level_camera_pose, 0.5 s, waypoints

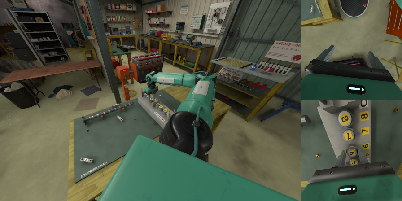R 8 543 713, 0 100 1, 82 0 58, 40. L -419 89 -222, 1 100 0, 17 -1 -98, 110. Base. Head -66 38. Camera 662, 0 62 78, 100 0 0
R502636428500600501582500558040 L395522194501600500517499402110 B500500500 E500500

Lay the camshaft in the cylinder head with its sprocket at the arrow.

R499629427500600501585500553040
